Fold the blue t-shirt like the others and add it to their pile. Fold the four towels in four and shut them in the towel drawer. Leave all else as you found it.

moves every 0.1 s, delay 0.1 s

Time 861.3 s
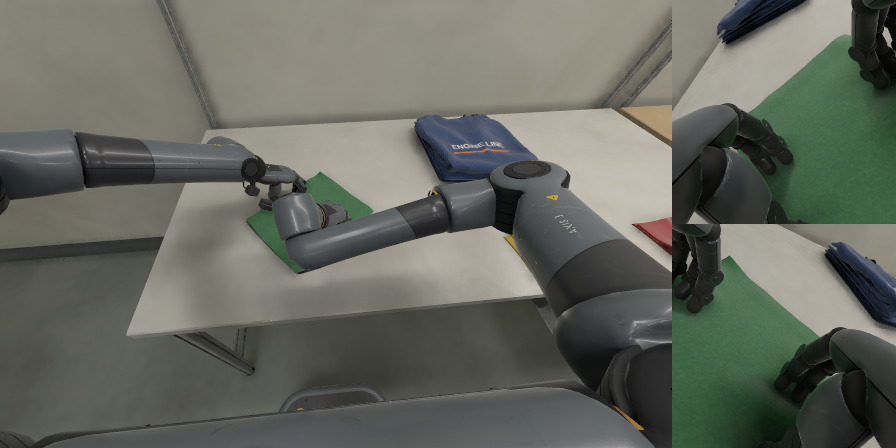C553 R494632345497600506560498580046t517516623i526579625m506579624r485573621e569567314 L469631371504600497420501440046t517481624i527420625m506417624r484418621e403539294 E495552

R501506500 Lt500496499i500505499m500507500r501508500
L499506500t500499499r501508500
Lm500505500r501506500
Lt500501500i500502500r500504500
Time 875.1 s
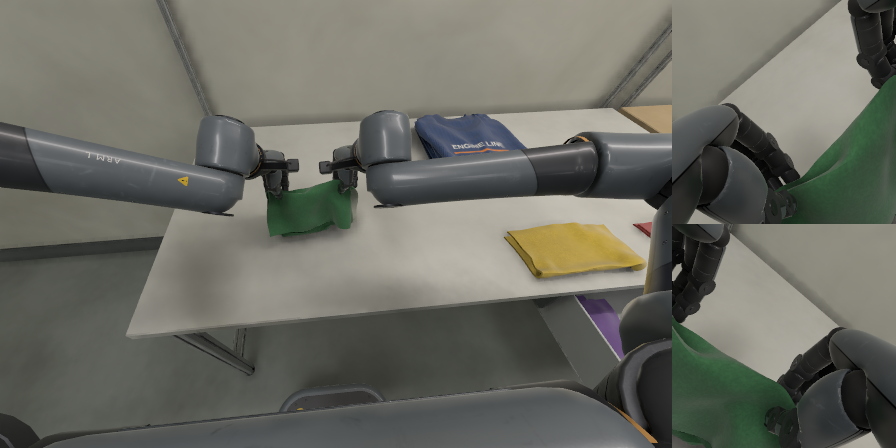C553 R505603354494600500476499597002t522543621i525563625m506560626r487553621e600544301 L470603351505600500496500400004t513460622i525441625m506440627r487448621e396516279 E495552

R500504500 L500506500
R500504500 L500504500
R501503500 L500502500
hold
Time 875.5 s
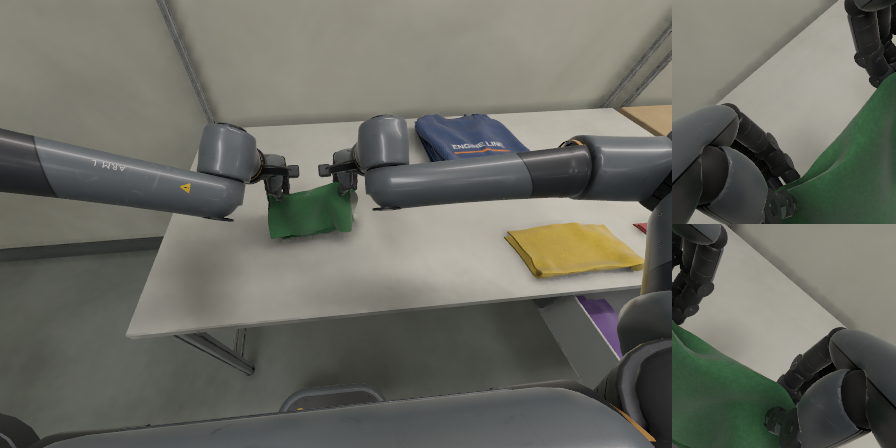C553 R505605354494600500476499597002t522543621i525563625m506560626r487553621e600545301 L470605351505600500495501400004t513460622i525441625m506440627r487448621e396517280 E495552

R500500500
hold
R500500500
hold
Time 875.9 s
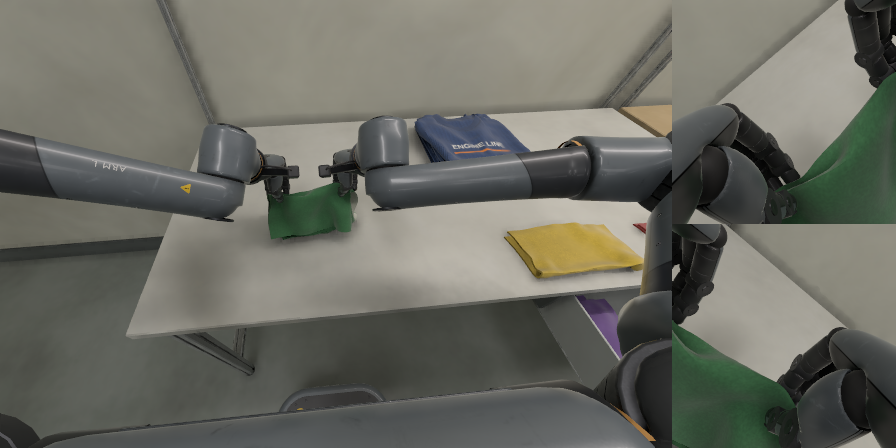C553 R505605354494600500476499597002t522543621i525563625m506560626r487553621e600545301 L470605351505600500495501400004t513460622i525441625m506440627r487448621e396517280 E495552

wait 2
Li498526488
Lt507473487i499518492m500511494r500500499
Lt504498498i500500498m500497497r499492499
Lt504519501i501486499m500487498r498482500
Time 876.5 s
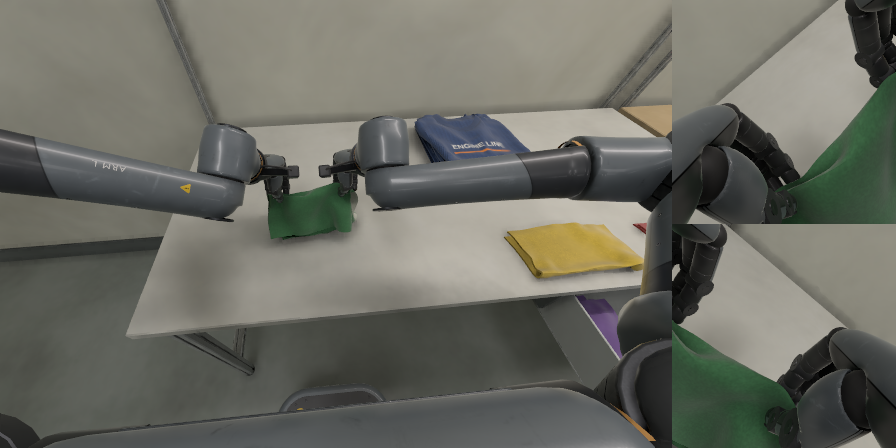C553 R505605354494600499476499597002t522543621i525563625m506560626r487553621e600545301 L470605351505600500495501400006t514461622i525440625m506438626r487444621e396517280 E495552

Lt503523501i502484499m500485498r498478500
Lt502523501i502484499m500486499r498483500
Lt500510501i501493500m500494500r499492499
Lt500502500i500499500m500499500r500499500
